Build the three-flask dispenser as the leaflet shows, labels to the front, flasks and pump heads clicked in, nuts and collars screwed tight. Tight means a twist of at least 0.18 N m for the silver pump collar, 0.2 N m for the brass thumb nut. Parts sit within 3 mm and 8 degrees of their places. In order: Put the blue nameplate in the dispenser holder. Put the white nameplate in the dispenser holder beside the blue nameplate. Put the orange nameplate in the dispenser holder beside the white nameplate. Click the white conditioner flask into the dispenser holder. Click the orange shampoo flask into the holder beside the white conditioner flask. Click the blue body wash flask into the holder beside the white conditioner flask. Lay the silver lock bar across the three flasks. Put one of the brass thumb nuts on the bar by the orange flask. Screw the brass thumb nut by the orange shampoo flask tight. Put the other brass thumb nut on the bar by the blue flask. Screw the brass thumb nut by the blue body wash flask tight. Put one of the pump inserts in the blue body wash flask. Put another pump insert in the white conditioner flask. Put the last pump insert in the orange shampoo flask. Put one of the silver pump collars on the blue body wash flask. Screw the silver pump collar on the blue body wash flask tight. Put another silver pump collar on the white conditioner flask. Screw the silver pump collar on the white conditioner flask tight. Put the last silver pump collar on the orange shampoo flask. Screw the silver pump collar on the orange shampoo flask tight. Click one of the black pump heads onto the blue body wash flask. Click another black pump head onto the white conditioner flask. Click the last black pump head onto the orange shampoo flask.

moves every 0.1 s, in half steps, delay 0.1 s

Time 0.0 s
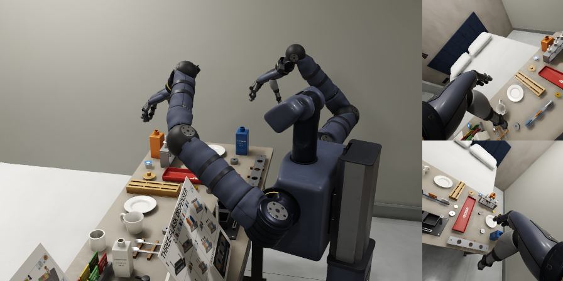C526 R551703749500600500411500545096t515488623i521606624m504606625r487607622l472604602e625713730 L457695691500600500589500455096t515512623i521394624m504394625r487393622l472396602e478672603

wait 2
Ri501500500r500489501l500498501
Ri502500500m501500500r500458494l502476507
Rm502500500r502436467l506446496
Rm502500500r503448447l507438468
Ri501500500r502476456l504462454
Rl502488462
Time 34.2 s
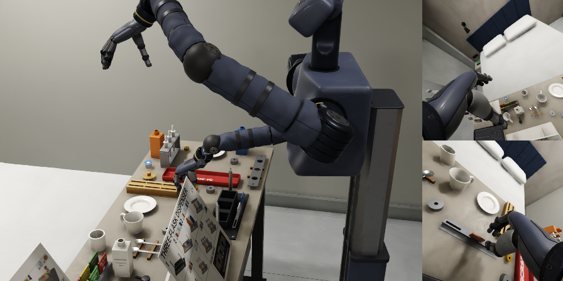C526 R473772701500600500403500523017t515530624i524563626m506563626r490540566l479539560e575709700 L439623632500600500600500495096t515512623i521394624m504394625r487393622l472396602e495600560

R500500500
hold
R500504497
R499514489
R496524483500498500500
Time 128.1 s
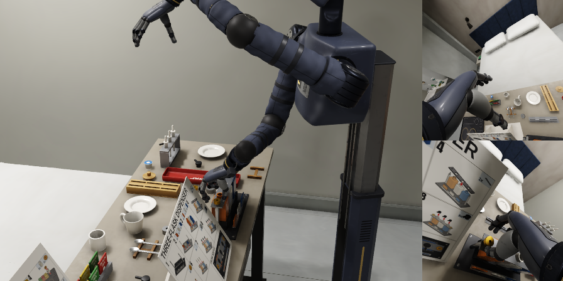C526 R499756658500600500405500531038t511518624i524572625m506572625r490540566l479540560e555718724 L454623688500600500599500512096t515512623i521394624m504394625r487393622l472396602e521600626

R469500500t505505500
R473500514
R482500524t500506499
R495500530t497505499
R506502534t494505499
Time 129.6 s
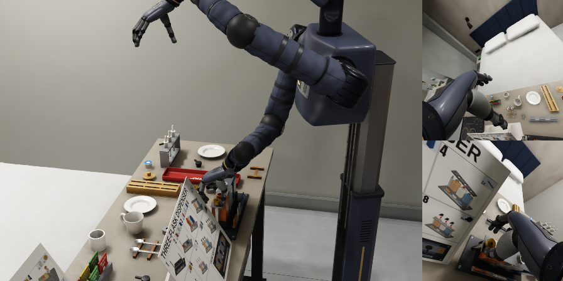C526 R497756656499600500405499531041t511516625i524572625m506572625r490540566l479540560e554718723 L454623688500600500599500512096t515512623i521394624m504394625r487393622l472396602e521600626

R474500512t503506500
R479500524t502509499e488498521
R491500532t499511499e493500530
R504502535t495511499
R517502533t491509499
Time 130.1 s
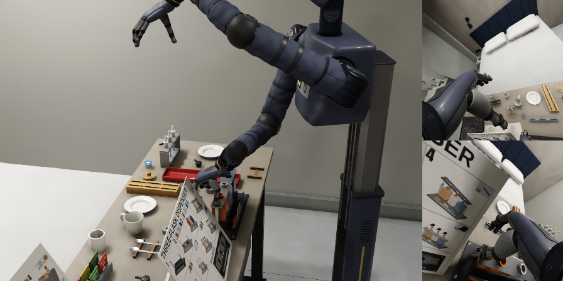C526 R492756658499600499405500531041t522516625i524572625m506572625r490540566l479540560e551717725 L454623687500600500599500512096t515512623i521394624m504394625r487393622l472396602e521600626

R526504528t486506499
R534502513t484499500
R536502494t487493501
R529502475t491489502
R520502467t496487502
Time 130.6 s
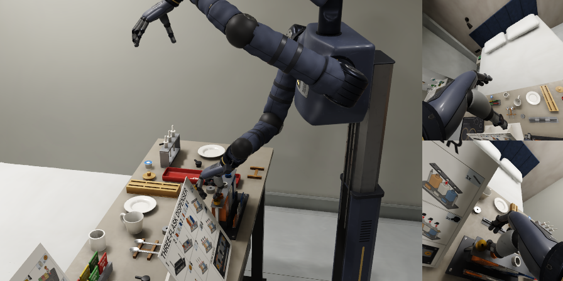C526 R497756663499600500405499532023t512533622i524572625m506572625r490540566l479540560e555718728 L454624689500600500599500512096t515512623i521394624m504394625r487393622l472396602e521600626

R515502473t501487502
R513502485t506491502 L498500496
R510502498t507498501 L499500502
Rt506502500
Rt504504500
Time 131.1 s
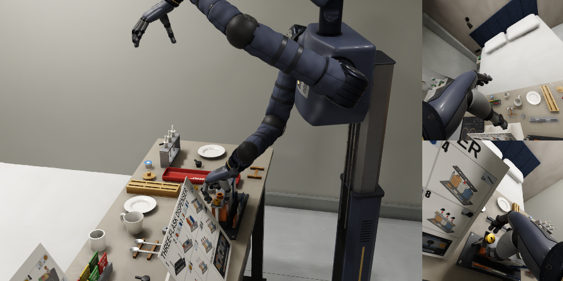C526 R501757657500600500405500531039t511518625i524572625m506572625r490540566l479540560e556719725 L454624687500600500599500512096t515512623i521394624m504394625r487393622l472396602e521600626

hold
R498500499
R494500500
R489500501
R483500496 L502500501
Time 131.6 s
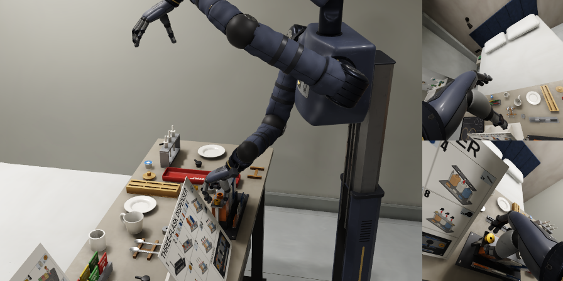C526 R501757658500600500405500531035t514522625i524572625m506572625r490540566l479540560e556719725 L454624688500600500599500512096t515512623i521394624m504394625r487393622l472396602e521600626

R476498488
R472498490
R470500498t501504499e468490504
R471500512t501506499e459488520
R477500525t500508499e474492528
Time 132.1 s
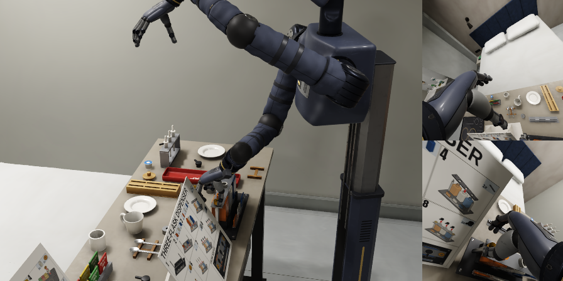C526 R495757656500600500405500531040t515516625i524572625m506572625r490540566l479540560e551717723 L455623688500600500599500512096t515512623i521394624m504394625r487393622l472396602e521600626

R490500533t498508499
R506502536t494507499
R522504529t492503499
R531502516t492498500
R533502502t494494501
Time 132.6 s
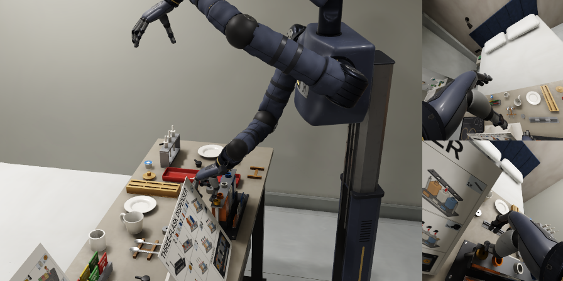C526 R493756662499600500405499532027t517530623i524572625m506572625r490540566l479540560e549717729 L454624688500600500599500512096t515512623i521394624m504394625r487393622l472396602e521600626

R530502486t497492501
R521502476t500491501
R510502469t502492501
R497500469t505494501
R484498473t507497501
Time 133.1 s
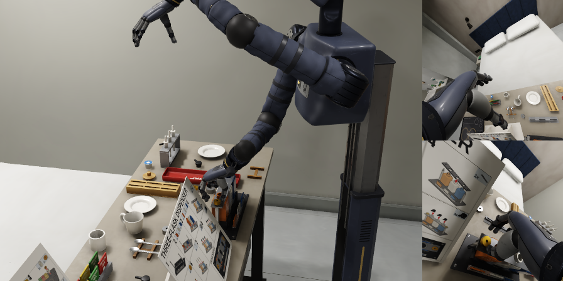C526 R499757660500600500405500531036t508521623i524572625m506572625r490540566l479540560e552717727 L454624688500600500599500512096t515512623i521394624m504394625r487393622l472396602e521600626

R473500488t506501501
R469500500
R476500513t502505500
R482500524t500507500
R494500529e494500529
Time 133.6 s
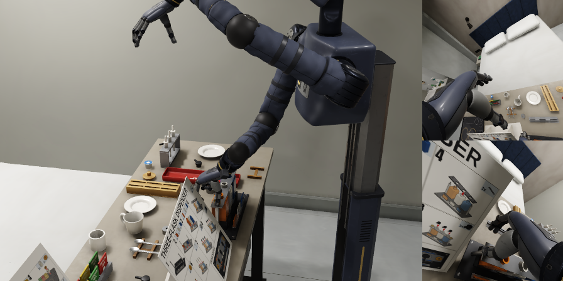C526 R493757657500600500405500531039t518518625i524572625m506572625r490540566l479540560e549716724 L454624688500600500599500512096t515512623i521394624m504394625r487393622l472396602e521600626

R506500534t495506499
R518502531t491505499
R529502522t487501499
R536502504t488495500
R536504488t491491501
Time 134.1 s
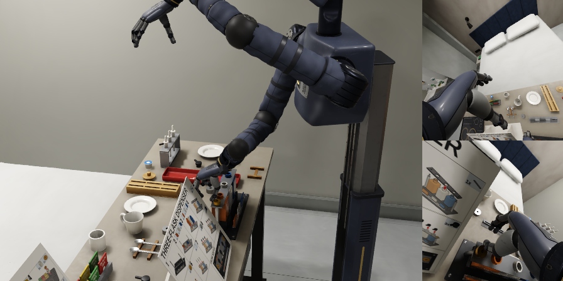C526 R493756663499600500405499532026t521530623i524572625m506572625r490540566l479540560e550717730 L454624687500600500599500512096t515512623i521394624m504394625r487393622l472396602e521600626

R528502474t495489502
R518502466t499489502
R513500475t502493501
R511500491t504498500
R507502501t505502500
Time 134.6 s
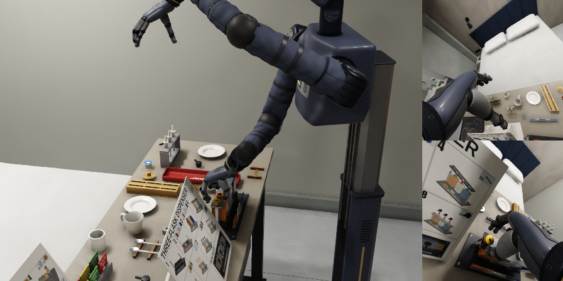C526 R500757658499600500405499531037t509520624i524572625m506572625r490540566l479540560e553718726 L455624688500600500599500512096t515512623i521394624m504394625r487393622l472396602e521600626

hold
hold
hold
R494500500t501501500
R489498501
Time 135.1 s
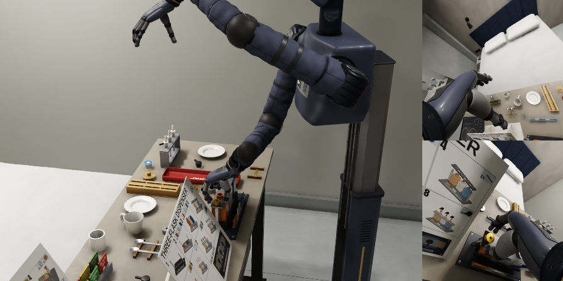C526 R501757658499600500405500531036t514521624i524572625m506572625r490540566l479540560e553718726 L454624688500600500599500512096t515512623i521394624m504394625r487393622l472396602e521600626

R481498494
R476500488
R472500490
R470498498t500504499
R471500512t500506499
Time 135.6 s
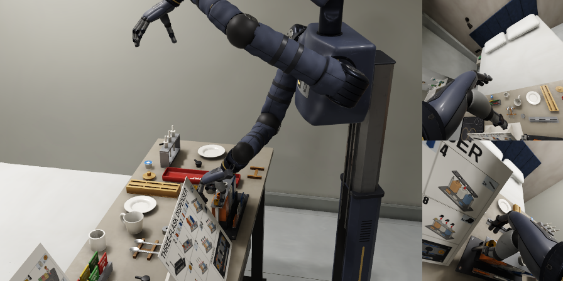C526 R496757656500600500405500531040t515517625i524572625m506572625r490540566l479540560e551717724 L455623688500600500599500512096t515512623i521394624m504394625r487393622l472396602e521600626

R477500525t499508499e486496522
R490500533t497508499
R506500536t494507499
R522502529t492503500
R531502516t493498500
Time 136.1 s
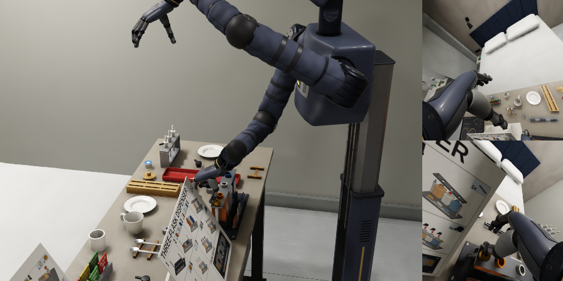C526 R492757661499600500405499531029t519527623i524572625m506572625r490540566l479540560e549716728 L454624688500600500599500512096t515512623i521394624m504394625r487393622l472396602e521600626

R534502500t495495501
R529502485t498493501
R518500476t500494501
R507500470t503494501
R492500472t505497501
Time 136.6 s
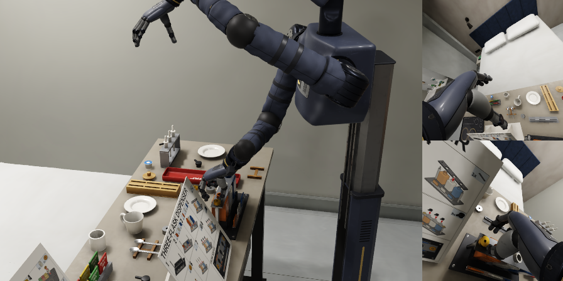C526 R499757661500600500405500531033t509523624i524572625m506572625r490540566l479540560e553718728 L454624688500600500599500512096t515512623i521394624m504394625r487393622l472396602e521600626

R481498476t506499500
R473500488t505502500
R469500500t504505500
R474500515t502505500
R481500526t500506499e488498524
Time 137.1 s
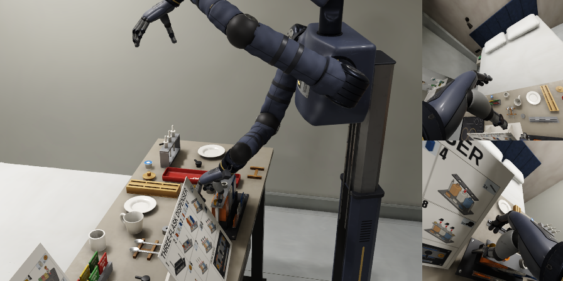C526 R494757656500600500405500531039t517517625i524572625m506572625r490540566l479540560e550716723 L454624688500600500599500512096t515512623i521394624m504394625r487393622l472396602e521600626

R495500530t498504499
R506500534t494505499
R520502530t491502499
R530502517t490497500
R536502501t492494501
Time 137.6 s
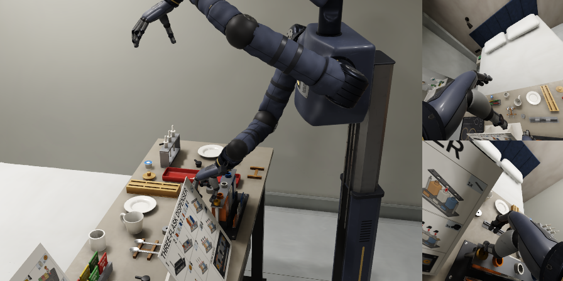C526 R493757662499600500405499532028t519529623i524572625m506572625r490540566l479540560e550717729 L454624688500600500599500512096t515512623i521394624m504394625r487393622l472396602e521600626

R533502486t495491502
R522502474t498490502
R511502468t501492501
R495500469t504495501
R482500477t504498500
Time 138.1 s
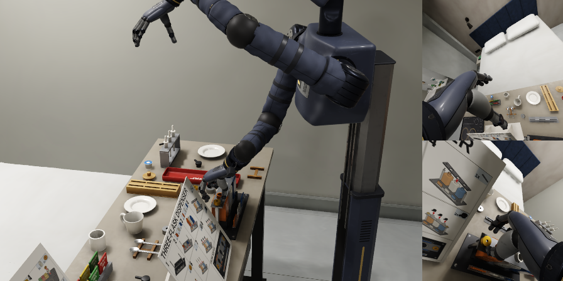C526 R499757659499600500405500531037t509520624i524572625m506572625r490540566l479540560e553718727 L454624688500600500599500512096t515512623i521394624m504394625r487393622l472396602e521600626

R475498489t505501500
R472498500t503503500
R473500514t503506500
R482502524t500507499
R493500533t498509499e495500530
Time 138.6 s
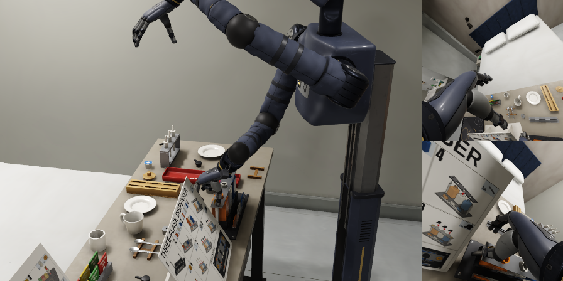C526 R493757657500600500405500531042t518515625i524572625m506572625r490540566l479540560e549716724 L454624688500600500599500512096t515512623i521394624m504394625r487393622l472396602e521600626

R504502535t495510499e500502534
R517502533t491509499
R528504526t489507499
R533504517t484502500
R535504506t480497501
